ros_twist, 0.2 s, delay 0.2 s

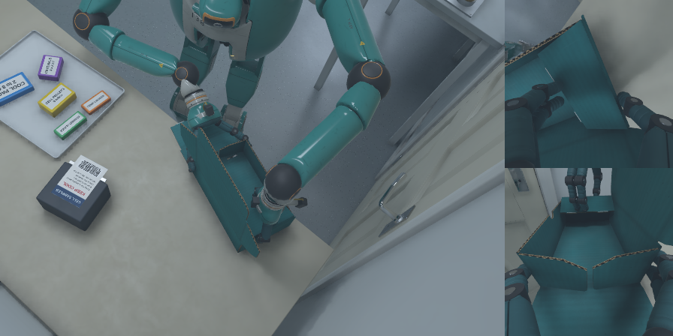R 455 157 891, 62 71 -34, 76 -65 2, 126, tips 0 -83 140, 12 85 139, -12 84 140. L 592 310 925, 1 -1 -100, 93 37 0, 74, tips 0 48 145, 12 -43 147, -12 -42 147. Base. Camera 992 248 1963, -45 0 -89, -34 93 17

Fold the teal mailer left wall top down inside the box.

right_twist: {linear: {x: 0.002, y: 0.001, z: -0.001}, angular: {x: 0.00, y: 0.00, z: 0.00}}
right_gripper: {position: 0.126}
right_thumb: {thumb_x: 0.000, thumb_y: -0.022, thumb_z: -0.016}
right_index: {index_x: 0.000, index_y: 0.021, index_z: -0.010}
right_middle: {middle_x: 0.000, middle_y: 0.014, middle_z: -0.011}
left_twist: {linear: {x: 0.003, y: 0.001, z: -0.003}, angular: {x: 0.06, y: -0.10, z: 0.00}}
left_gripper: {position: 0.039}
left_thumb: {thumb_x: 0.000, thumb_y: -0.066, thumb_z: -0.015}
left_index: {index_x: 0.000, index_y: 0.052, index_z: -0.010}
left_middle: {middle_x: 0.000, middle_y: 0.049, middle_z: -0.010}
cmd_vel: {linear: {x: 0.000, y: 0.000}, angular: {z: 0.00}}
